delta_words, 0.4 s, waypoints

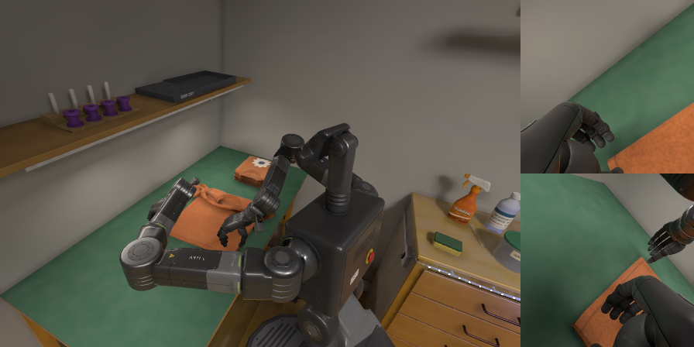R -39 723 678, 0 100 0, -100 0 4, 40, tips 15 19 124, 21 75 125, 4 74 125, -12 75 121, -28 77 109. L -311 730 781, 0 100 1, 93 1 -38, 34, tips 15 -23 124, 21 -71 126, 4 -72 126, -13 -72 121, -28 -74 110. Base. Camera 776, 4 52 85, 100 -8 0

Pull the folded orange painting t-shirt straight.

R left 2 down 37 away 1 tipleft 2 close 1t500500500i500500500m500500500r500500500l500499500 L right 1 down 30 near 1 tipright 1 open 1t500500500m500500500r500500500l500500500 B500500500
